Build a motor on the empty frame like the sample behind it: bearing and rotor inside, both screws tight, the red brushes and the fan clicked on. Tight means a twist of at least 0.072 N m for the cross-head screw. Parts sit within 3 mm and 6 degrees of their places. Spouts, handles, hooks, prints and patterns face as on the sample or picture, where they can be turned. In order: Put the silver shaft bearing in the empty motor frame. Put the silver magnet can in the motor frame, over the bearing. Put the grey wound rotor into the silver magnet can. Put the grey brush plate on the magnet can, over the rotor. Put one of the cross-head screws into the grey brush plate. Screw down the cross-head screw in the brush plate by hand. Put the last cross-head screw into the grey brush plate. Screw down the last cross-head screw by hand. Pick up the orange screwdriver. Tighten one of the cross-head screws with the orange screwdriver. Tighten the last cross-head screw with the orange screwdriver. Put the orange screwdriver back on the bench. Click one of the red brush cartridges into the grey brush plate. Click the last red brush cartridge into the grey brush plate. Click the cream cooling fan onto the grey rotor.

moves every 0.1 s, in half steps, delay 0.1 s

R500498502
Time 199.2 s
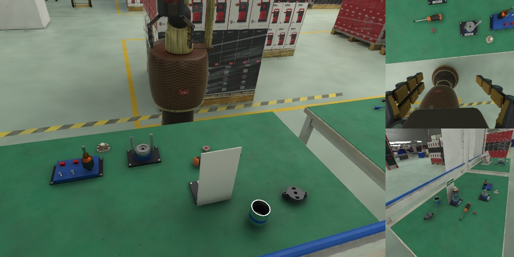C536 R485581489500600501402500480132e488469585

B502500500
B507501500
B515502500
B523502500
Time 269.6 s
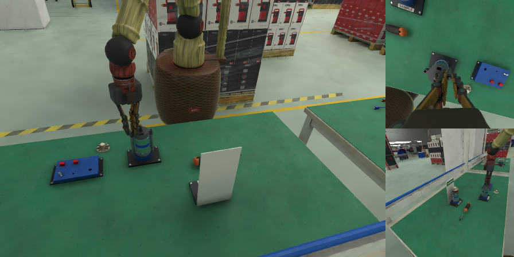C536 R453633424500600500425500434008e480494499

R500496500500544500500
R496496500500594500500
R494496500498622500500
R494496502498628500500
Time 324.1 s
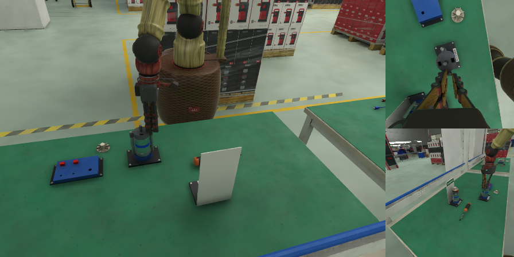C536 R471633431500600500478500597013e489490504

R497496508502378500500
R495496508500378500500
R496496506500378500500
R496496506500378500500
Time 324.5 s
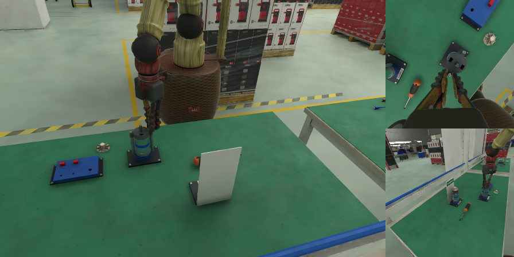C536 R470633432500600500412500548013e488489505

R496496504500378500500
R496496502500378500500
R494496500500378500500
R494498500500378502500
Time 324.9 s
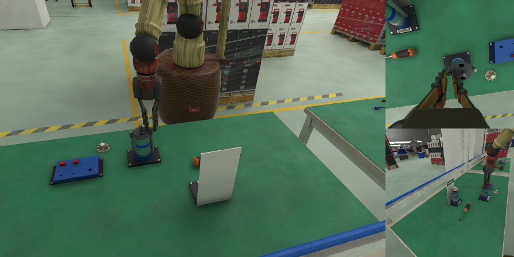C536 R469633432500600500403500477013e488489505

R496498498500378502500
R498496498500378500500
R498496498500380500500
R498496498500380500487
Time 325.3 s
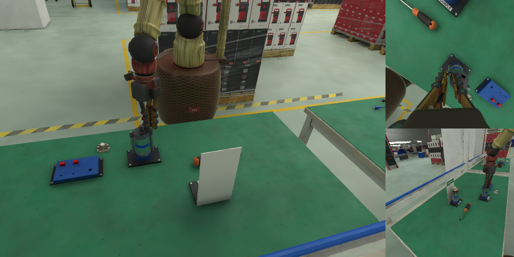C536 R468633431500600501462501408013e487490504

R500498496500378500500
R502498494500384500500
R502498498500424500500
R502496500498476500500
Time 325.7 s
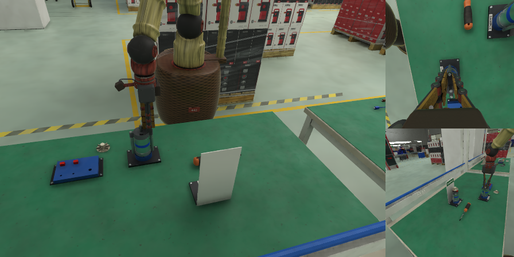C536 R468633430500600501534501406012e487491503

R502496506498542500500
R502496506498590500500
R503496508500616500500
R503496508500622500500
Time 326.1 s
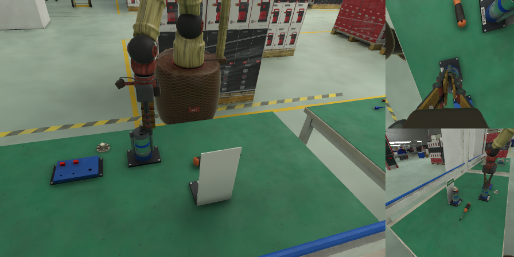C536 R468633431500600500486500401007e487490504

R505496508500622500500
R506496506500622500500
R508496507500622500500
R508496505500622500500
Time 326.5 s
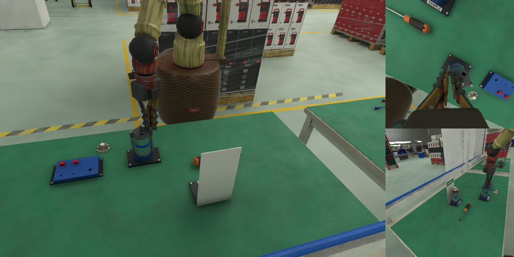C536 R468633432500600500417500445007e488490505

R508496503500622498500
R508496501500622498500
R508496501498622500500
R508496499498622500500
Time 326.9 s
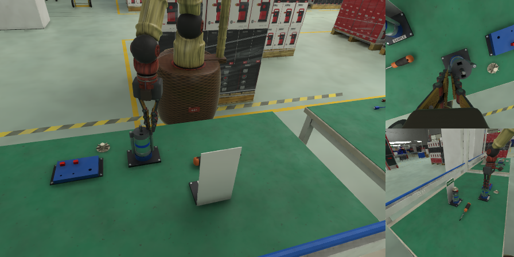C536 R469633432500600501401500515007e488490504

R508496499498622500500
R506496496498622500500
R504496496498622500500
R504496494498622500500
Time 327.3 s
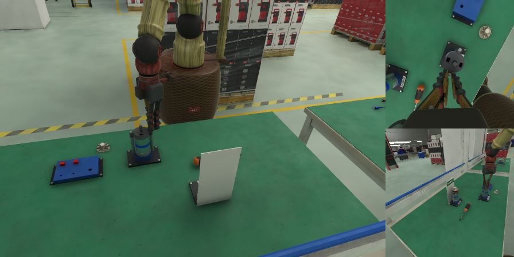C536 R471633431500600501454499589007e489490504

R502496494498622500500
R500496494498622500500
R500496496498622500500
R498496496498622500500
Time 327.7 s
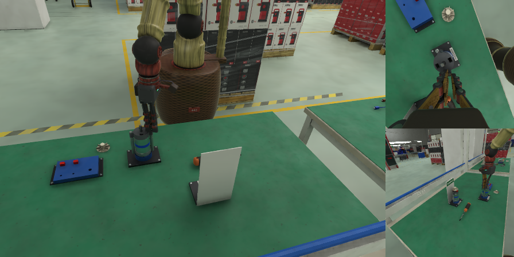C536 R471633430500600501536499593007e489490503

R496496496498622500500
R496496498498622500510
R496496500498622502506
R496496500498614502500
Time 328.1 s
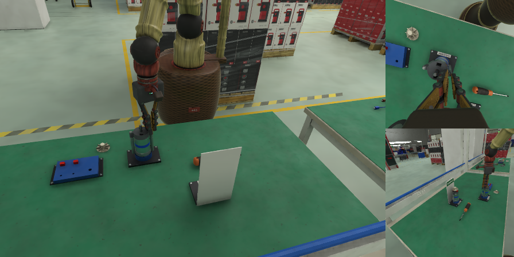C536 R470633429501600501590499545007e488491503

R498496502500574500500
R500496502500532500500
hold
hold
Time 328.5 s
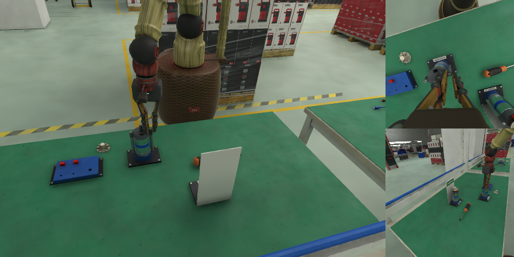C536 R469633429500600501600500502013e488491503

hold
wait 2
R502474504
R502450504
R502416502500498500500
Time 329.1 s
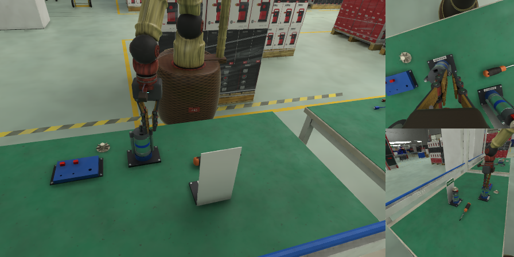C536 R469631429500600500600500502013e488490503

R504400502500492500500
R510394501500472498500
R518406499500452494500
R524432498503438492500
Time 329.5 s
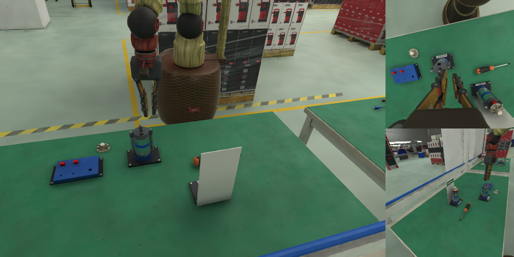C536 R471610429502600500598499519013e491482514

R524454496501430492539
R526476498501428492500
R526484498499428492500
R526492500497428492500
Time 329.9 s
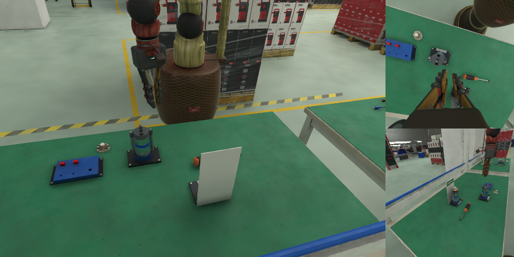C536 R476604428506600502577494563016e492480515

R526496500495428490500
R524500500495428490500
R524502498495430490500
R524506496493430491500
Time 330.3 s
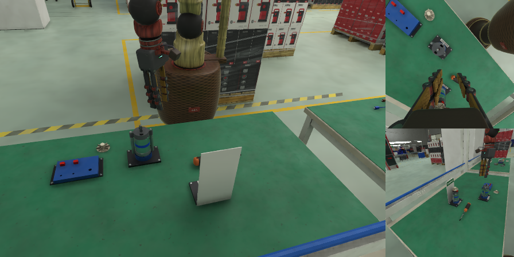C536 R480604427511599503543492590045e492481514

R526506498491430491500
R526510500491428491500
R526510500491428489500
R526514498491430489500
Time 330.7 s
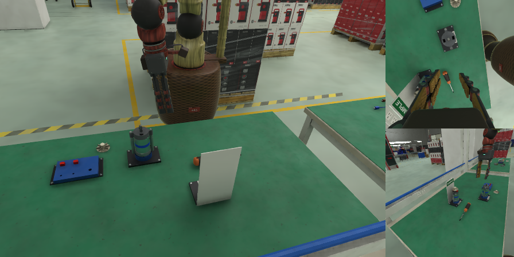C536 R486606426517599504488497599052e493482512

R526514498489430489500
R526516498487430489500
R524516498485430489500
R524516498485430489500
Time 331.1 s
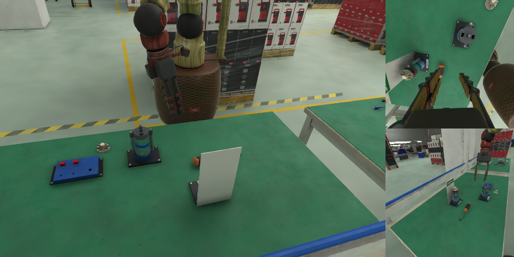C536 R491610425522597506444508582052e493485509

R524516498485430489500
R526518498485432489500
R526520500483432489500
R524518498481432488500
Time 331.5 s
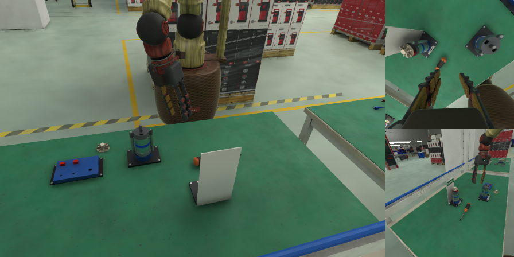C536 R496614424527596507413521546052e493487505

R524516498481432487500
R524518498481432487500
R526520498479432488500
R526520500477432488500
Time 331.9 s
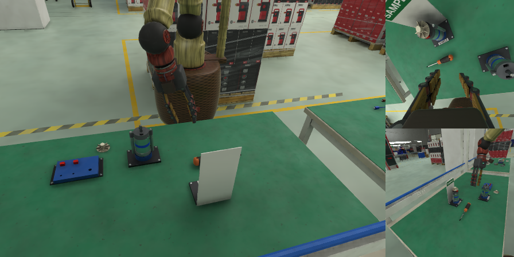C536 R501619424532594508405532498052e493490502

R526516498477432486500
R524518498477432486500
R524520498475434486500
R524522500475434486500
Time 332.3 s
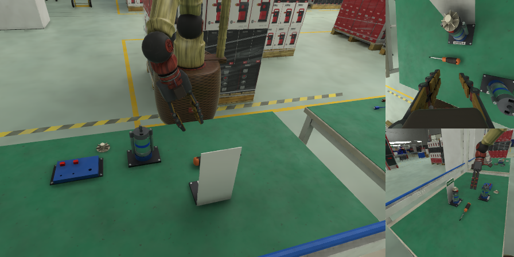C536 R506623423537593509421536451052e493493499

R524522498473434486500e502520472
R526526498473434486500e500522472
R526528498473436486500e504526470
R524534500471436486500e502530470
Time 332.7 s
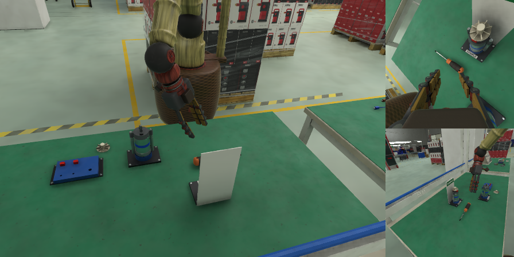C536 R511629422541590511456531416052e493497494

R524536498469436486500
R524542498469436486500
R524554498469438486500
R522570498471442486500
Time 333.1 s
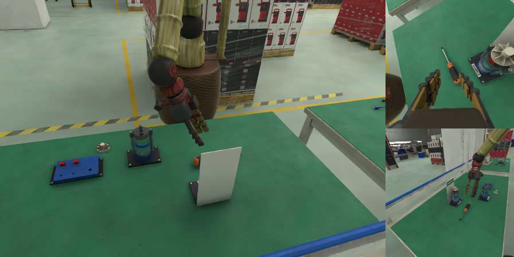C536 R515636421545588512494516402052e493501491

R520580500473450488500
R514574501483468493500
R506554500490486497500
R500528502
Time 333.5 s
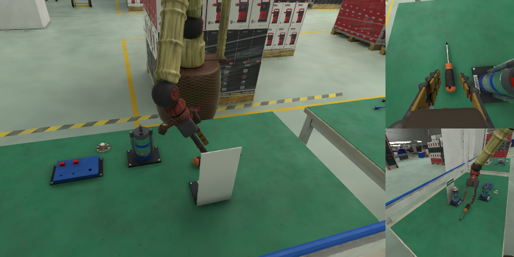C536 R519653421548587513525501403052e493514482

R500506502498500500500
hold
R500496502
hold
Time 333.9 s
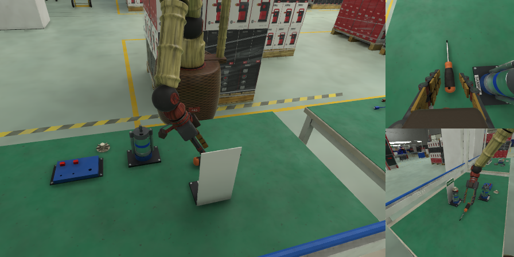C536 R519654421548587512525500403052e493514482

hold
hold
R500498502
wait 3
R500510502
R500524502
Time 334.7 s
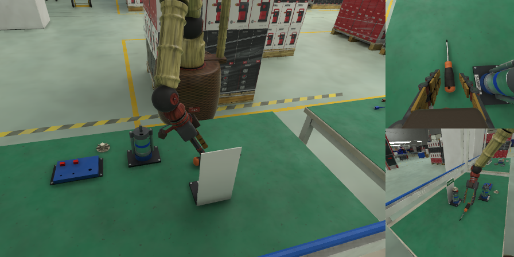C536 R518655421548587512525500403052e493515481

R500532504500502500500
R502530504500502500475
R500524504
R500518502
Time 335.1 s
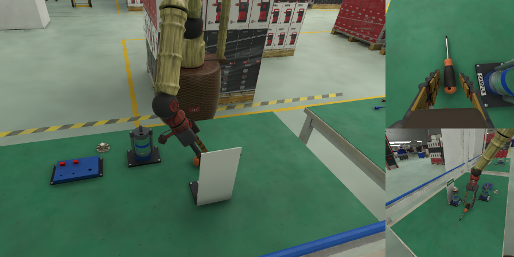C536 R519661421549587512524500403052e493518479

hold
hold
hold
R502498504500500500476
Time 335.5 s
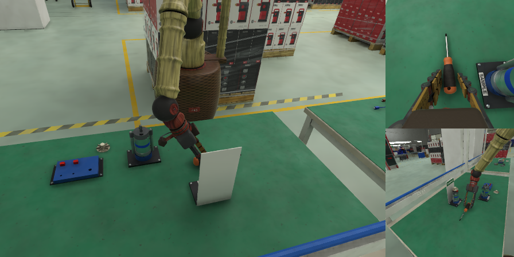C536 R518663421549587512524500403040e492520478

hold
hold
hold
hold
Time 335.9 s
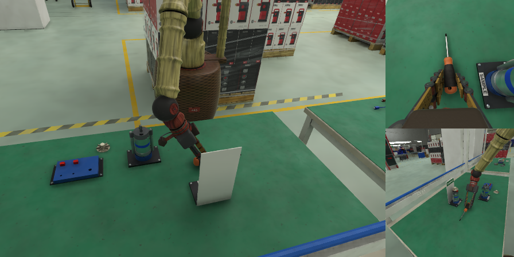C536 R518663421549587512524500403033e492520478

hold
hold
hold
R502476502
R502450502
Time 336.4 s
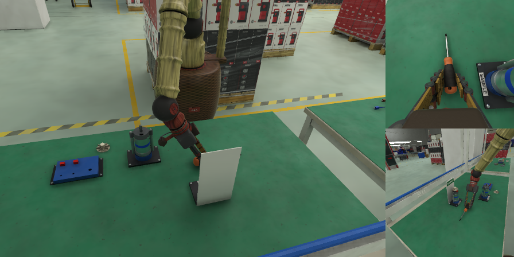C536 R519663421549587512524500403032e492520479

R500414500
R498394502500502500500
R492382503504510498500
R484382503512520499500
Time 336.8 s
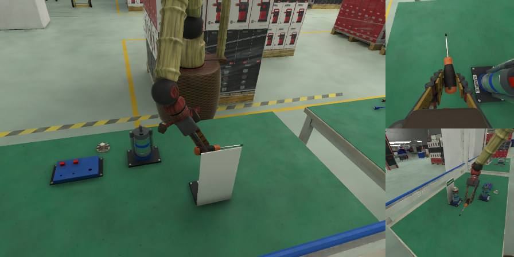C536 R518644421549587511521500402032e493507487

R472386504520534498500
R462392503528548496500
R454406504535556495500
R450420504539560495500
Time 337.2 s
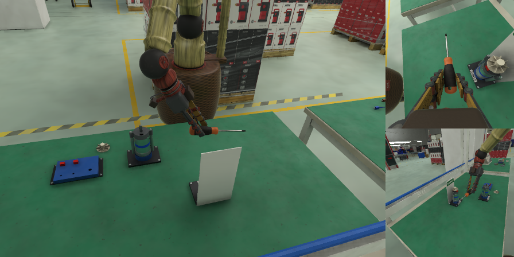C536 R511623422553584510491517402032e490497495

R447434506540562495500
R449444506540562495500
R449452506540560495500
R449458506542558495500
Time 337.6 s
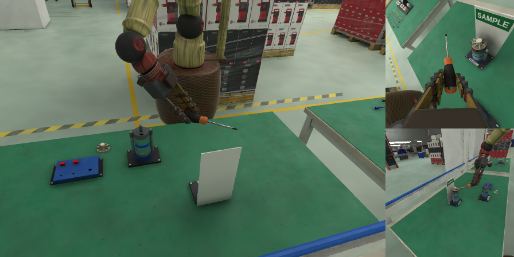C536 R502612422559580509458540419032e485494498

R449462506542558495500
R451466506544556495500
R451468506544556495500
R451470506546556496500
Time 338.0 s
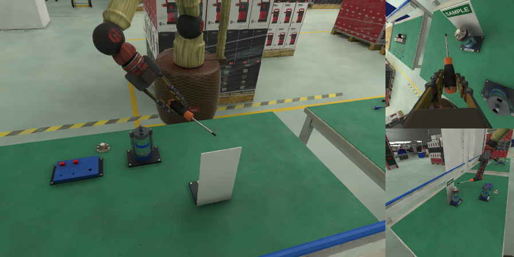C536 R490605423565576508432563463032e478494499

R451470506547556494500
R451470506547554494500
R451470506549552494500
R450468504549552494500
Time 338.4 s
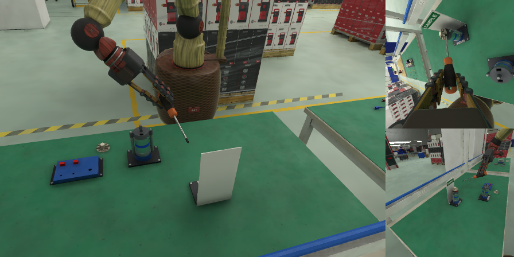C536 R479599423570571506429569512032e471494500

R449470506551552492500
R449468506551550492500
R451470506553548492500
R451470506553548494500
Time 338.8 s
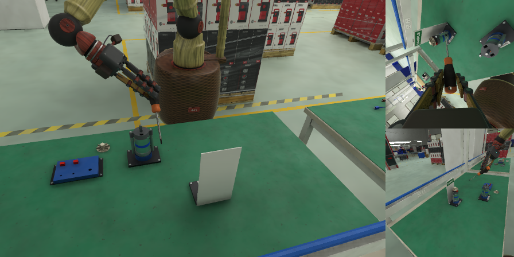C536 R470595424575566505442562553032e466496499

R453470506555548492500
R451468506555548492500
R451470506555546490500
R449470506555544492500
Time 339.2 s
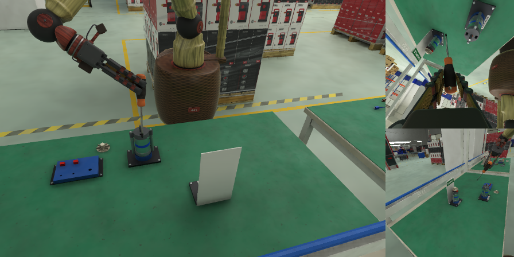C536 R459588425580560504472532591032e458498499

R451474506555542492500
R457482507553538492500
R469504506539528493500
R484522503522516496500
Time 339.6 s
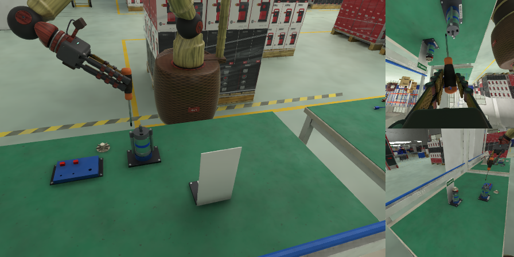C536 R449586425584555503498499600032e452502498

R496522504510508499500
hold
hold
hold
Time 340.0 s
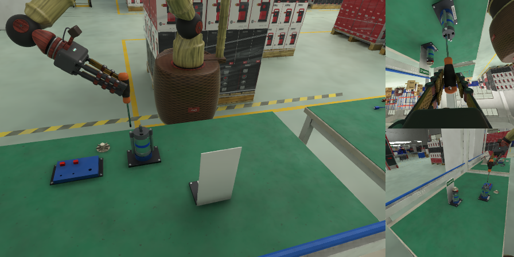C536 R449589425584554502501494600032e450503498

hold
hold
R500512502
R498524504500498500500
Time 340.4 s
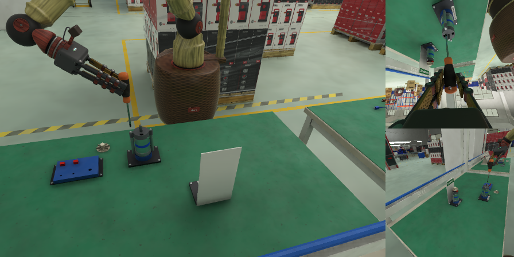C536 R448589425584554502501494600032e450504497

R498528506
R500518504
R502512502
R504510502
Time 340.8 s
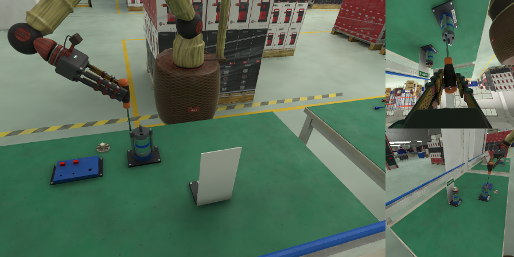C536 R448595426584554503500494600032e449506496

hold
hold
R502506504500514500500
R502506506500528500500
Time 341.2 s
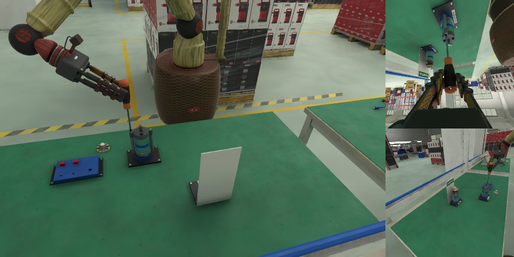C536 R448595426584554501503494600032e449506496

R503506510498548502500
R505506512500560502500
R507506515502568502500
R507504515504570500500
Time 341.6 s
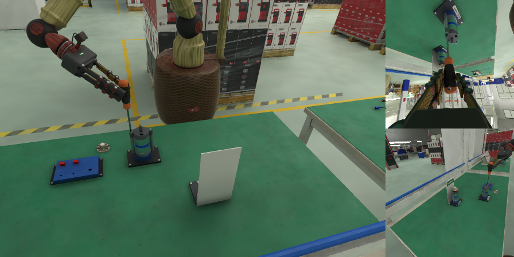C536 R448595427579553468540497592032e453495510

R509504513506572500500
R509504511506572498500
R511504511504572498500
R511506513504572498500
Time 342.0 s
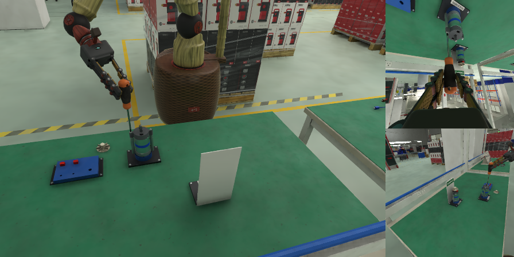C536 R449595428553552433579498561032e466484525

R511506511506572496500
R511506511506572494500
R511506509507572492500
R513506509507568492500
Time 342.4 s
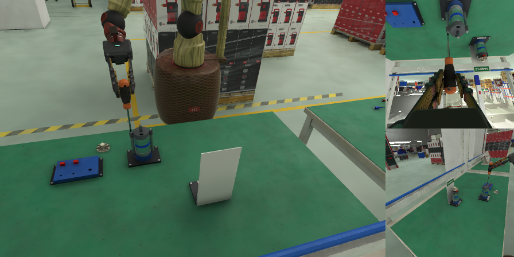C536 R451595429515552416599498517032e483478537

R513506509507554492500
R511506509505538492500
R505508508503522490500
hold
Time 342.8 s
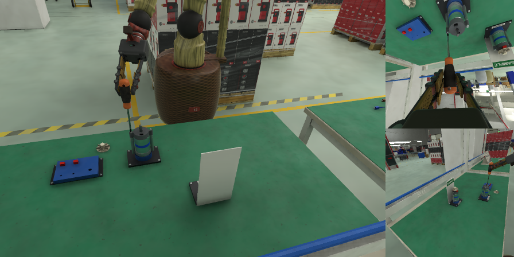C536 R452595429492552415599498489032e493478544

hold
hold
hold
R506506504502496494500
